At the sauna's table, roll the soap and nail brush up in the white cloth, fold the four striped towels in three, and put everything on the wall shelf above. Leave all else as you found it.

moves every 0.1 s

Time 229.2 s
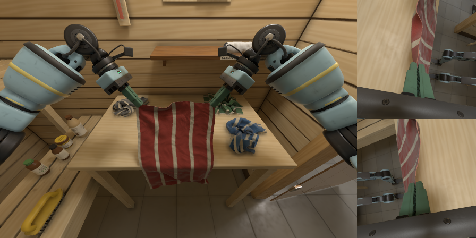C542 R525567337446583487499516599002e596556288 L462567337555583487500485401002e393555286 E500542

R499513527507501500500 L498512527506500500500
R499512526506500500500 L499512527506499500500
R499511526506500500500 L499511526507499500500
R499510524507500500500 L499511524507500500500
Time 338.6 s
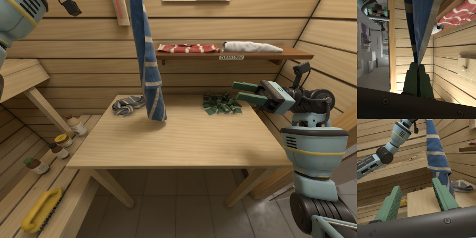C542 R536548329402489514514500599056e590606265 L469497359593531520487479597002e407526289 E500542

R495518489500506499500 L499535504500496501500
R496519488500506499500 L500535503500496501500
R496519489500506499500 L501532502499496501500
R495519489500506498500 L501527500499496501500
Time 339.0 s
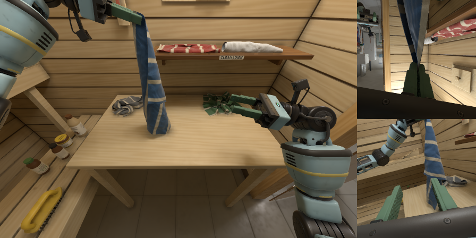C542 R534557324403491523523500597053e590613256 L469511360591533525481479596002e399538289 E500542

R495519489499506499500 L503522494500495501500
R495518489499506499497 L506519487500495500500
R495518489500505499500 L510517478500496500500e482522491
R495518489500505499500 L513515472500496500500e482518490
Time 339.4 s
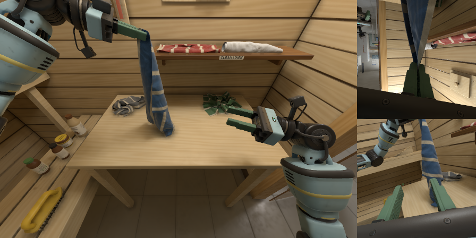C542 R532564319405492531531500595050e590619245 L473519353589533532475479594002e391547286 E500542

R495518490500506499500 L515512470500496500500
R494516490500506499500 L516510470500497500500
R494515491500504499500 L516507472500498500500
R494514492499503500500 L516503474500498500500
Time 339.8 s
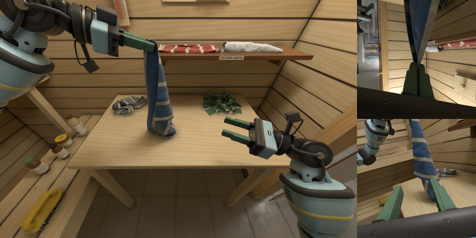C542 R530571315408493538538500592050e587624235 L479523341587533536470478593002e385551282 E500542

R495513492499503500500 L517502476
R495512492500503499500 L518501476500499500500
R495512493500503499500e492507485 L519502476
R495511494500503499500 L520501476e497488498
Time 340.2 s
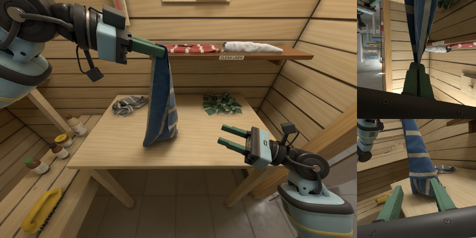C542 R528576312410494543543500590050e585626228 L487524330587533537469479592002e383549281 E500542

R496507496500502500500 L520501480500502501500e493466493
R498503498500501500500e498501497 L514500487e487449484
R499502499e499500497 L502500497500499500500e484447477
R499502499500501500500 L497499500500497499500e489461480
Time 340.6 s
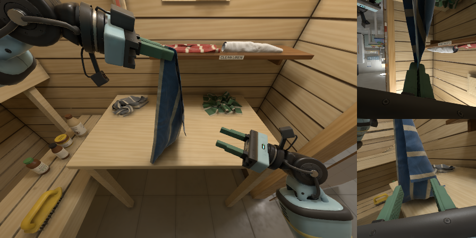C542 R527578311410494544544500590050e583628225 L491524326587534537469478592002e379531275 E500542

R498502499 L499499498e495475487
R499502499 L503501496e499482492
R499501499500501500500 L506500495e501481493
R499502498 L506500494e502479492
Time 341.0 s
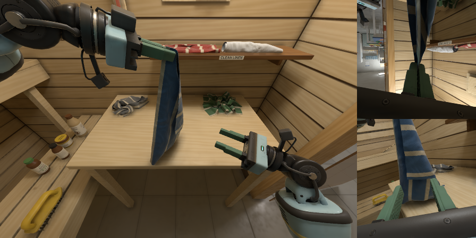C542 R526579310411494545546500589050e582628224 L493524324586533538468478592002e378522270 E500542

R499502498 L505500495500499500500e502479491
R499502499499501499500 L506499493e505472488
R498503499 L509500491e508465485
R498503498500501500500 L507500493e508472488
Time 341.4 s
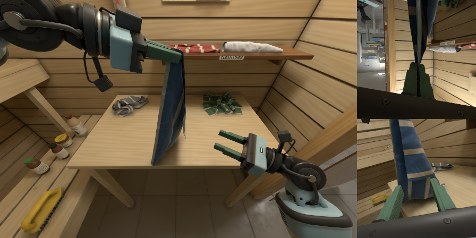C542 R526580309412495547547500588050e582628222 L496524321586533538467478592002e380510265 E500542

L503500497e504488494
Le501498499
L500500500
hold
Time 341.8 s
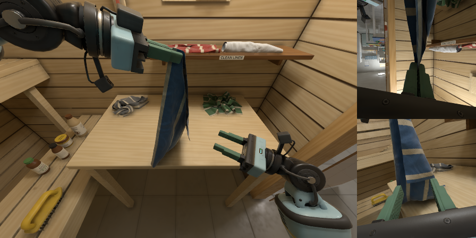C542 R525580309412495547547500588050e582628221 L497524321586533538467479592002e381507264 E500542

hold
L500500500
hold
hold
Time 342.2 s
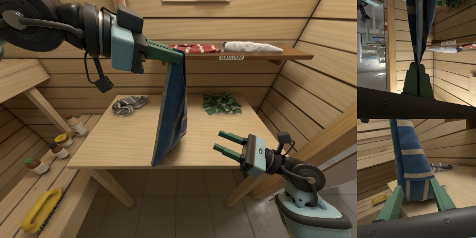C542 R525580309412495547547500588050e582628221 L497524321586533538467479592002e381507264 E500542

hold
hold
hold
hold
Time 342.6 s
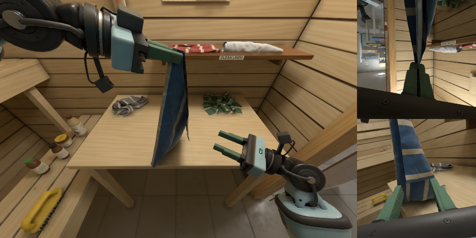C542 R525580309412495547547500588050e582628221 L497524321586533538467478592002e381507264 E500542

hold
hold
hold
hold
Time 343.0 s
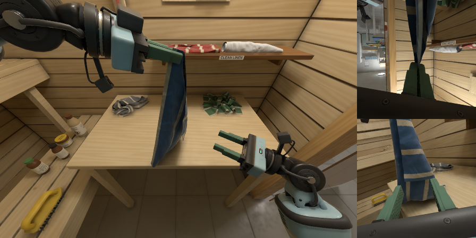C542 R525580309412495547547500588050e582628221 L497524321586533538467478592002e381507264 E500542

hold
hold
hold
hold
hold
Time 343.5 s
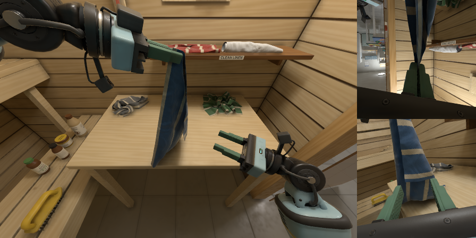C542 R525580309412495547547500588050e582628221 L497524321586533538467478592002e381507264 E500542

hold
hold
hold
hold
hold
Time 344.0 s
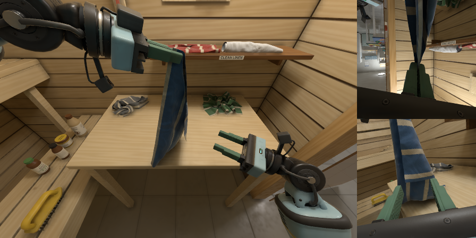C542 R525580309412495547547500588050e582628221 L497524321586533538467478592002e381507264 E500542

hold
hold
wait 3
R497501499501502502500
R494501498503504504500
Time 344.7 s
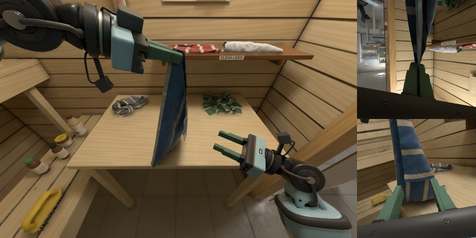C542 R525580309412493548548500588050e580629220 L497524321586533538467478592002e381507264 E500542

R491502497505506506500
R489502496507508508503
R487502496508509509500
R486502496507509509500
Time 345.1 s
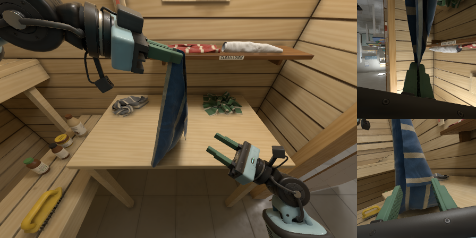C542 R520581308420479556557498582053e568631210 L497524321586533538467478592002e381507264 E500542

R486502497507509508500
R487502497507508508500
R492501498504505505500e488499487
Re511500497
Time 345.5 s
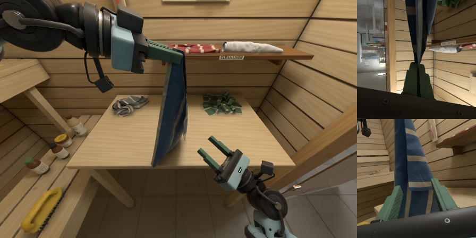C542 R516581306429466562566498575053e557631202 L497524321586533538467479592002e381507264 E500542

Re522500502
R498500500502501502500e513499500
R492500499504504505500
R489501499505506506500e481498489
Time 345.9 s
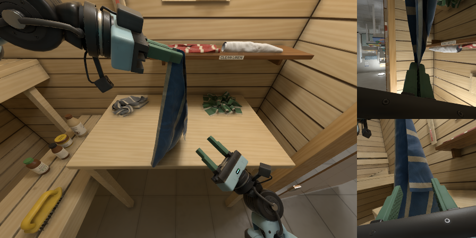C542 R514581306432461563568498573053e560631200 L497524321586533538467478592002e381507264 E500542

R493500499503504504500e504499496
R498500500e530500504
R501499500501500500500e540499509
R501499500e538497511
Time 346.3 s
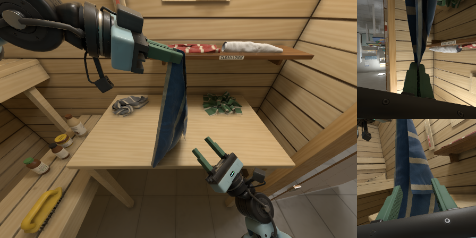C542 R512581306436457564571499570053e568630201 L497524321586533538467478592002e381507264 E500542

Re534496511
R500499500e530495511
Re525495510
Re520495509
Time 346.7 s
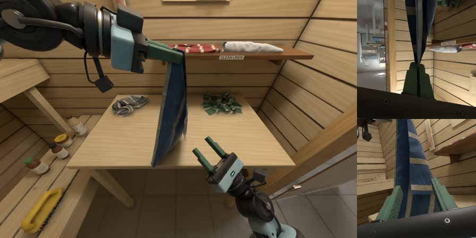C542 R512581306436457564571498570053e581628206 L497524321586533538467478592002e381507264 E500542

Re517495508
Re514495507
R500499501e511496506
Re510497506
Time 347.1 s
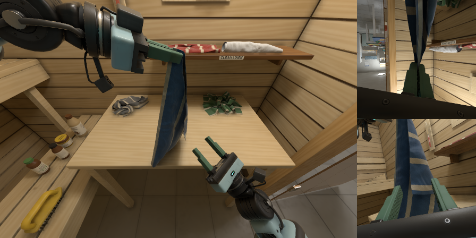C542 R512581306436458564571499570053e588627209 L497524321586533538467478592002e381507264 E500542

Re509497505
Re508497504
Re507497504
Re506498503
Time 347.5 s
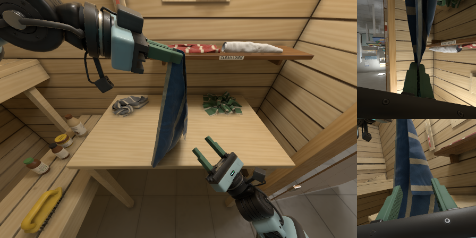C542 R512581306436458564571499570053e591625211 L497524321586533538467478592002e381507264 E500542

Re505498503
R500499500500501501500e505498503
Re505498503
hold
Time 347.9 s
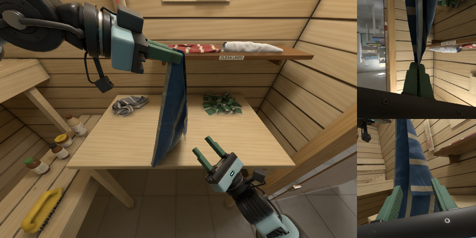C542 R512581306436457564571499570053e593624212 L497524321586533538467478592002e381507264 E500542

Re505498503
hold
hold
Re505497503
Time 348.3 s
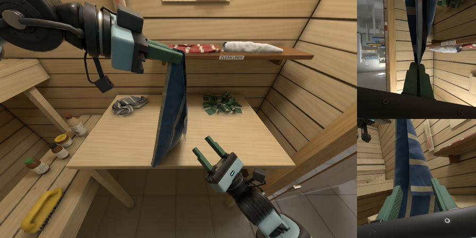C542 R512581306436457564571499570053e595624213 L497524321586533538467478592002e381507264 E500542

R499500500501501501500
R493501500504505504500
R487502500505509506500
R484503501503511504500
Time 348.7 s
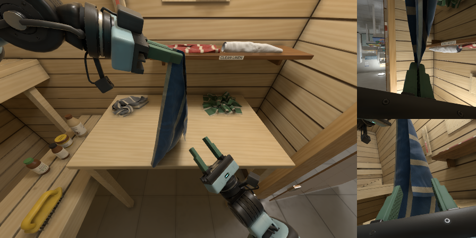C542 R509581306443451566576500565053e585627210 L497524321586533538467479592002e381507264 E500542

R483503501501513501500e441513476
R482504501500514500500e436508473
R483503502500514500500e439501475
R486502501500511500500e452497481
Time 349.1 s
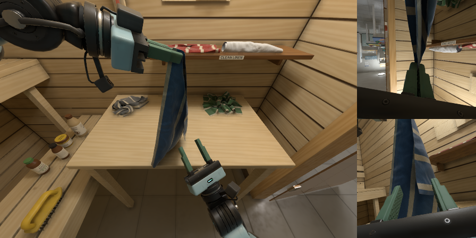C542 R502582307458450576588500548053e560631199 L497524321586533538467478592002e381507264 E500542

R491502501499507500500
R496501500
R499500500500501499500
hold
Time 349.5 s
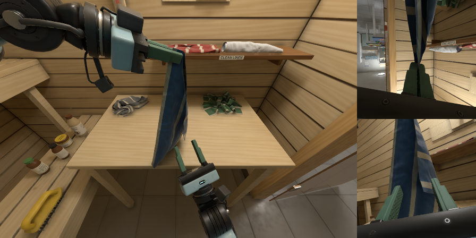C542 R499582307463450579591500542053e551630196 L497524321586533538467478592002e381507264 E500542

R500500500500500500500
hold
hold
hold
hold
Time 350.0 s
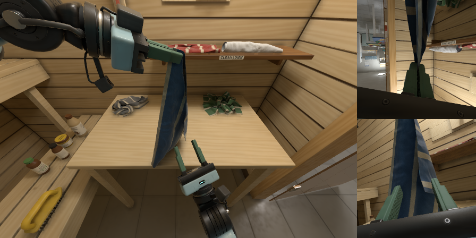C542 R499582307463450579591500542053e551630196 L497524321586533538467478592002e381507264 E500542

R501499506
R501497512500499500497
R502496515499498500500e502503517
R502496514499498500496
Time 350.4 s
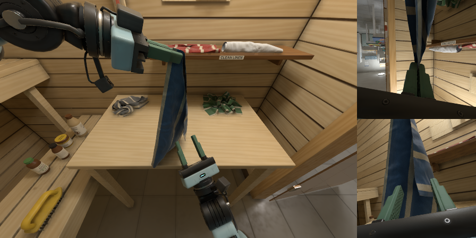C542 R500581312462451578590500544048e552631201 L497524321586533538467478592002e381507264 E500542

R502495513
R501496513499499500500
R501498508
hold
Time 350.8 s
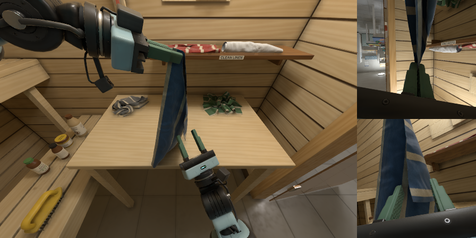C542 R500580316461452578589500545048e554631207 L497524321586533538467479592002e381507264 E500542

R500500500
hold
R500500500500500500460
R500500500500500500460
R500500500500500500460
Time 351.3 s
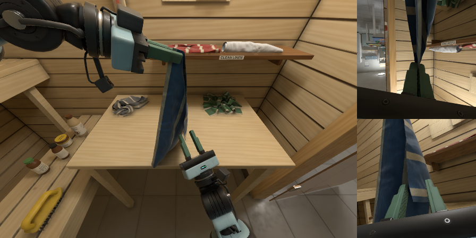C542 R500580316461452578589500545025e554631207 L497524321586533538467479592002e381507264 E500542

hold
hold
hold
hold
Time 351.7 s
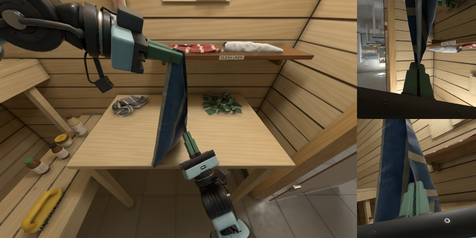C542 R500580316461452578589500545002e554631207 L497524321586533538467478592002e381507264 E500542

hold
hold
hold
hold
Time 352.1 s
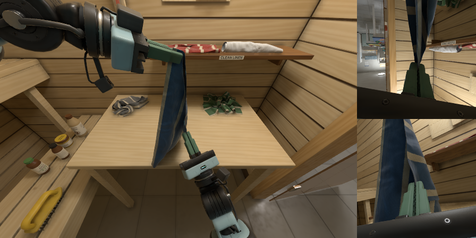C542 R500580316461452578589500545002e554631207 L497524321586533538467478592002e381507264 E500542

hold
hold
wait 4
R503498500499496499500 L498499500
R507496501498492497500 L495497501500501500500
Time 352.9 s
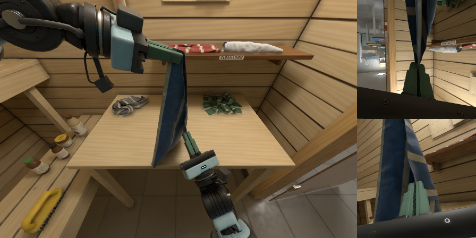C542 R501580316459452578588500547002e557632208 L496524321586533538467478592002e381507264 E500542

R511494502496488495500 L493495502500503499500
R513491503495485494500 L490494502501505499500
R514489502494484494500 L489494501501505499500
R513487501494484493500e580463545 L488494500501505499500
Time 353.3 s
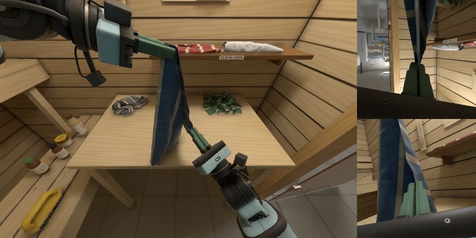C542 R506577317440462570577497564002e587626224 L492521321589532533473478594002e377515265 E500542

R512486499495484493500e574452544 L488494500501505499500
R512485499495483493500e566444539 L488494500501505499500
R511485499494483493500e557439534 L488496500501505500500
R510483498494483493500 L488496499501504500500
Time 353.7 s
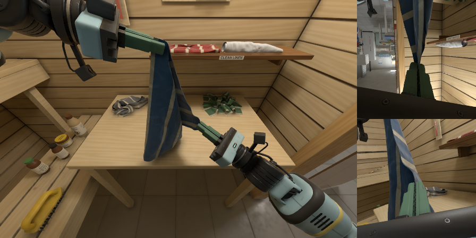C542 R511571316421475556559496581002e615604241 L487519321591531527480477595002e374522266 E500542

R508484497494484494500 L488496499500504499500
R508484497495485494500 L488496499500504499500
R506485497496488493500 L489498499500504499500
R505486498496491492500e515448511 L491498499500504499500
